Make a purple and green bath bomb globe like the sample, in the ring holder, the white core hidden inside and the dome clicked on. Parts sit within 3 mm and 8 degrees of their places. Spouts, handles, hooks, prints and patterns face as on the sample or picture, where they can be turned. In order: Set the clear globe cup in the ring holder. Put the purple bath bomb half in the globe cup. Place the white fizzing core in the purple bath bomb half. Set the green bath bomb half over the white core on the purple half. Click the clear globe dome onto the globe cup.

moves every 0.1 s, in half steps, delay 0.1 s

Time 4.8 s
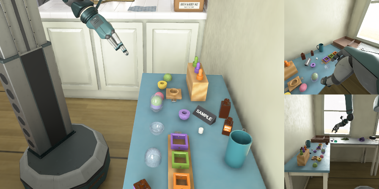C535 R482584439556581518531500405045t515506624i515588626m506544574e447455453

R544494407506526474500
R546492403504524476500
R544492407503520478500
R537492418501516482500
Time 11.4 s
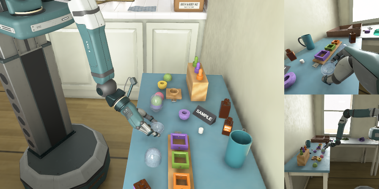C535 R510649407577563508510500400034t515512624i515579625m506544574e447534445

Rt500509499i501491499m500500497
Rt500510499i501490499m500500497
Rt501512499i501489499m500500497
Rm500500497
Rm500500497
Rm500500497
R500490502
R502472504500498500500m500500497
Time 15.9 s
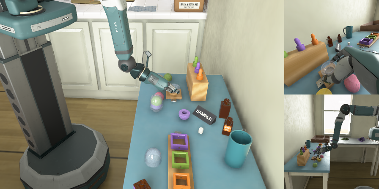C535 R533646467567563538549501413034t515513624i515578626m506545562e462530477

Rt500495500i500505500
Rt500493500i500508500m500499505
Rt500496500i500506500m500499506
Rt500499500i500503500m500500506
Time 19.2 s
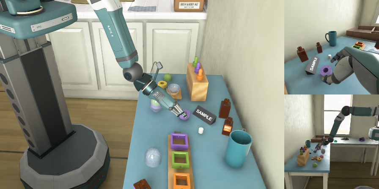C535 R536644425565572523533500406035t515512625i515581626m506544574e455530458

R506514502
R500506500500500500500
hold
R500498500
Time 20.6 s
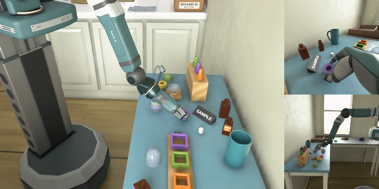C535 R539648426565572524534500406025t515518625i515573626m506544574e455534459

Rt501511498i501490497m500500497
Rm500500497
Rt501512498i501490498m500500497
Rm500500497
Rm500500497
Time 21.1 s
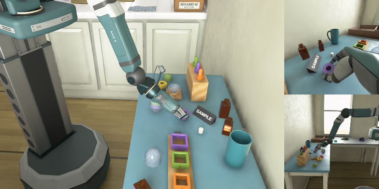C535 R539648426565572524534500406024t515519624i515572625m506544570e455535459

Rm500500497
hold
R500490500m500500497
R500474502
R497454516500498500500m500500497
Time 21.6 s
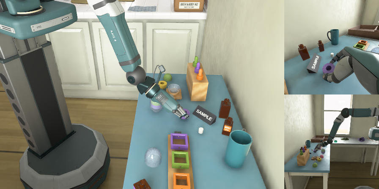C535 R539646426565572524534500406024t515519624i515572625m506544566e455534459

R494440536500496500500
R493434554500492500500
R492438570500490500500m500501498
R493450584500488500500
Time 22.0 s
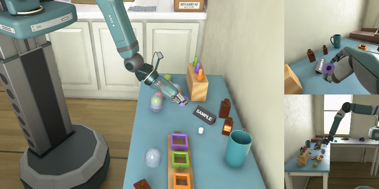C535 R537634434564572526538500407024t515519624i515572625m506544564e455522462

R490464594500486500500
R490478598500484500500
R490490598500484502500
R490506588500486502500
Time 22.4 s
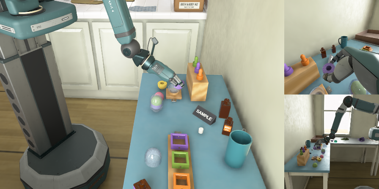C535 R535628453561572532547500412025t515519624i515572625m506545562e455511470

R493520572502488500500
R495530552502492500500
R498528530
R499520514500498500500
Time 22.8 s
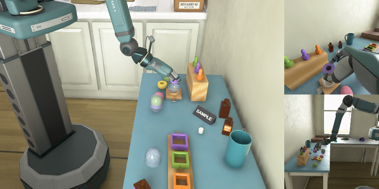C535 R533632466558572537553500415025t515519624i515572625m506545562e457512477

hold
hold
R500500500
hold
R500508500
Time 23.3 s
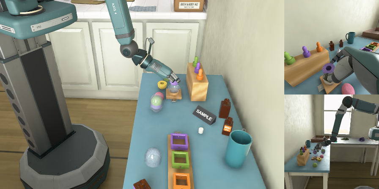C535 R533634467558572538554500416025t515519624i515572625m506545562e458514477

R500520500
R500528500
R500528498
R500524500
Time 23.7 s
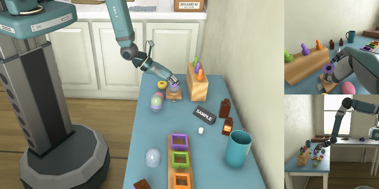C535 R533637467558572538554500416025t515519624i515572625m506545562e459517477

R500518500
R498512500
hold
hold
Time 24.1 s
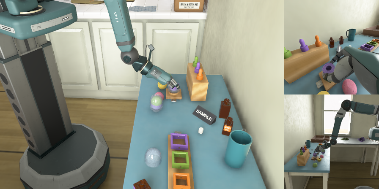C535 R533641467558572538554500416025t515519624i515572625m506545562e460521477

hold
Rt500506499i501495499
Rt500501500i500499500
Rt500498500i500502500
Rt500496500i500504500
Rt500494500i500507500m500499503
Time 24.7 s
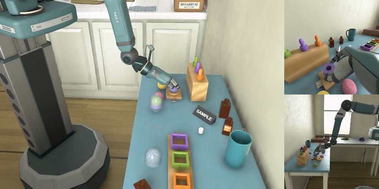C535 R533641467558572538554500416027t515518624i515573625m506545562e460521477

Rm500499506
Rt500498500
Rm500500506
Rm500500506
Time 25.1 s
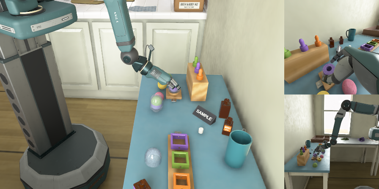C535 R533641467558572538554500416034t515513624i515580625m506544567e460521477

Rm500500505
hold
Rm500500502
hold
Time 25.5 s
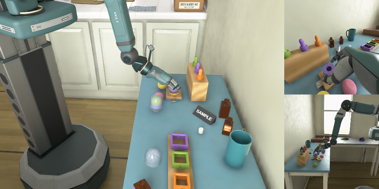C535 R533641467558572538554500416034t515513624i515580625m506544574e460521477

R500490496t500512500i500488500
R501472492
R504460472500504500500t500511500
R508458442500510500500t500503499m500500499
R511466415500514500500t500501500i500498500m499500500
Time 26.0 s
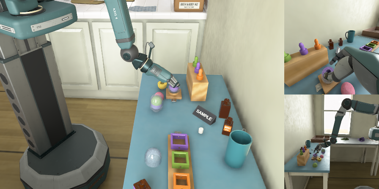C535 R533637465559572537553500415018t515524624i515569625m506544574e459517476

R512480401500516500500i500497500m500500499
R511494394500518500500t501505500i501493499m500500498
R511502392500518500500t500501500i500499500m500500501
R511508390500516500500t500501500i500502500m500500501
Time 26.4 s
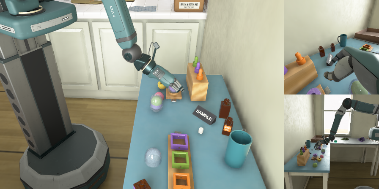C535 R536632446562572530543501410015t515525624i515566625m506544573e456516468

R511510390498516500500
R509514390498516500500
R509518392500514500500
R508522400500514500500
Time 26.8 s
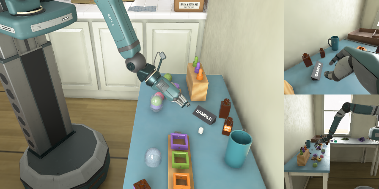C535 R539634423565572523533500406014t515526624i516568625m506544574e453523459

R507524414498512498500
R504522434498508498500
R501520458
R500516476500502500500
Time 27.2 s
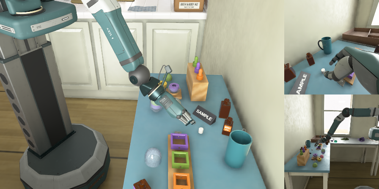C535 R541639406567572518525500403015t515526624i516568625m506544574e451533452

hold
hold
R498500500500500500500
hold
hold
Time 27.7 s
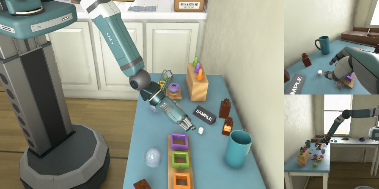C535 R541641403567572517524500403015t515526624i516568625m506544574e451536451

hold
R518510505500498500500
R533520510500496500500
R543532513500494500500
R541536511
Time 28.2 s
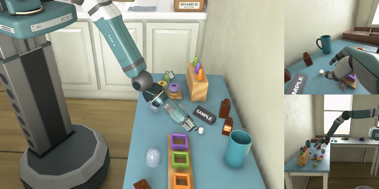C535 R544643404567572518526500403015t515526624i516568625m506544574e452540452

R530534508500496500500
R516526505
R506514502
hold
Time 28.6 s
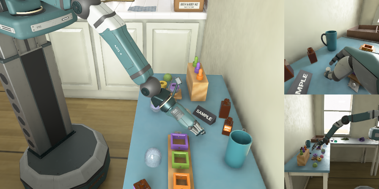C535 R551650406566572520528500404015t515526624i516568625m506544574e452551454

hold
hold
Rt500504500i500496500
hold
Rt500504500i500496500
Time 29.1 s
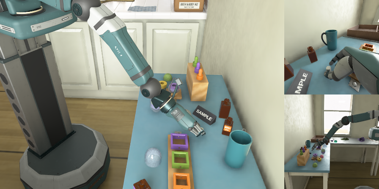C535 R551651406566572520528500404012t515528624i516566625m506544574e452552454

Rt500504500i500496500
Ri500496500
Rt500503500i500496500
Rt499504500i500495500
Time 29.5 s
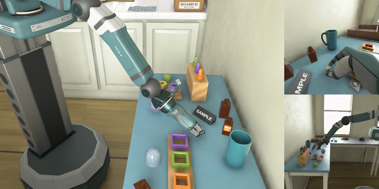C535 R551651406566572520528500404006t515532624i516562625m506544574e452552454

Rt500501499i500498499
Rt501505498i501495498m500500498
Rt501509497i501491497m500500497
Rt501510497
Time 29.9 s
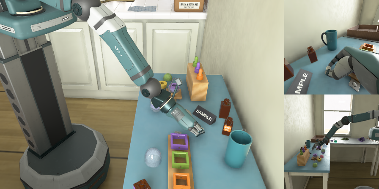C535 R551651406566572520528500404004t515532624i516560625m506544573e452552454

Ri501491497m500500497
Rm500500497
Rm500500497
Rm500500497
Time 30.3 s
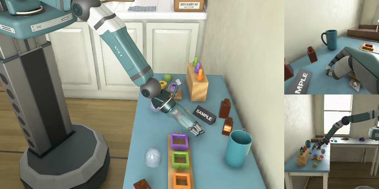C535 R551651406566572520528500404004t516533624i516559625m506544570e452552454

R500488504
R499470508m500500497
R492452526500498500500
R485440549500494500500m500500497
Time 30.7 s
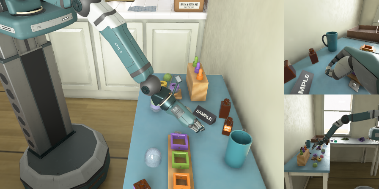C535 R551647407566572520529500404004t516533624i516559625m506544566e453549454

R479438573500492500500
R474444591500490500500
R472454600500488502500m500501498
R471464604500486502500
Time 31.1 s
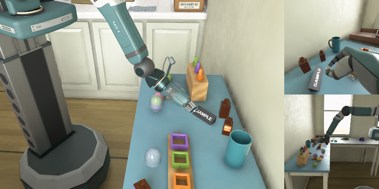C535 R546635422565572524534500406004t516533624i516559625m507544564e454529458

R473472607500486500500
R473478610500486500500
R471486610502484502500
R471496610502484502500
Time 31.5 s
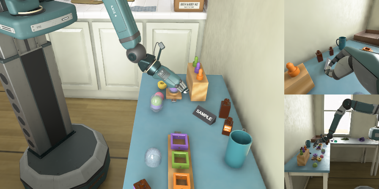C535 R539629444562572530543500410004t516533624i516559625m507545563e455516467

R473508603500484500500
R476520589500486500500
R484528565500490500500
R491530540502494500500
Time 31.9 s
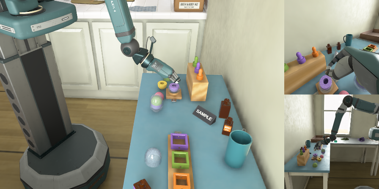C535 R534631463559573536552500415004t516533624i516559625m507545563e457512475

R497522520
hold
hold
R500500500
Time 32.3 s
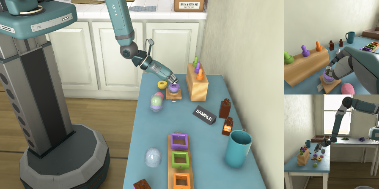C535 R533635467558572537554500416004t516533624i516559625m507545563e458515477

hold
R500506500
R500516500
R500522500
R500520500
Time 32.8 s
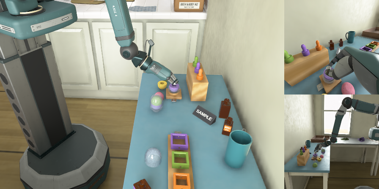C535 R533636467558572537554500416004t516533624i516559625m507545563e459517477

R498514500
hold
R500502498
hold
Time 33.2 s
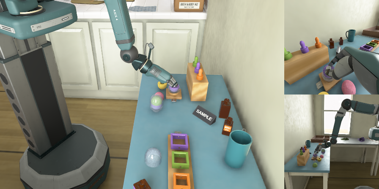C535 R533639467558572537554500416004t516533624i516559625m507545563e460519477

hold
Rt500505499i501496499
Rt500501500i500499500
Rt500498500i500502500
Rt500496500i500504500
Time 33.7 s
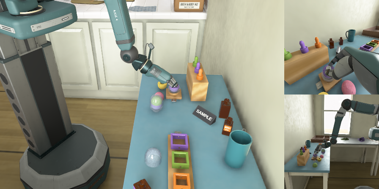C535 R533639467558572537554500416005t515533624i516560625m507545563e460520477

Rt500496500
hold
hold
hold
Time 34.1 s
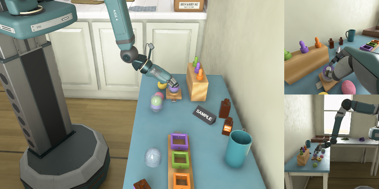C535 R533639467558572537554500416011t515528624i516564625m507545563e460519477

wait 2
R498480504t500488500i499512500m500499504
R495464510500498500500t500484500i500516500m500499506
R488470531498494502500t500487500i500514500
R480490555498490502500t500493500m500500506
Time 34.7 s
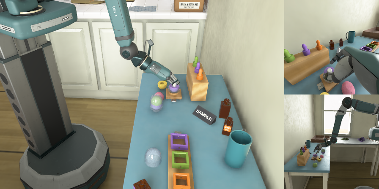C535 R532635468558572538555500416028t515517624i515576625m507544567e459516478

R473512576498484504500i500503500m500500506
R468526588498482504500
R469532584498482504500
R473530572498484502500
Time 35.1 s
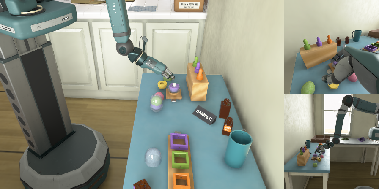C535 R526638484551574543564500423034t515513624i515581625m507544573e460514484

R480522555498488502500
R488514537500492502500
R493506520
R497502508
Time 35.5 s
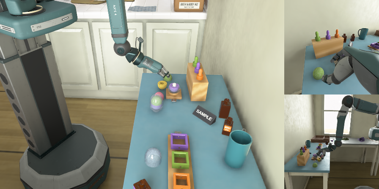C535 R522642494547576545569500428034t515513624i515581625m507544574e461517490

hold
hold
hold
R511512513500498500500
R524524526500494500500
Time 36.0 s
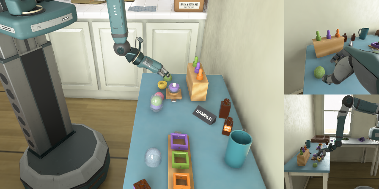C535 R522642495547576546569501428034t515513624i515581625m507544574e462517491

R532534532500492500500
R530536532500494498500
R521532521500496498500
R511524513500498500500
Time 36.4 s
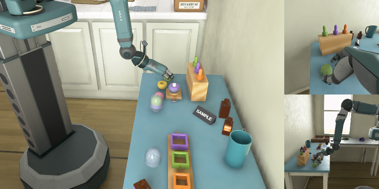C535 R529649501545575548573500431034t515513624i515581625m507544574e464525494

R506514504
hold
R500500500
hold
Rt500506500i500495500
hold
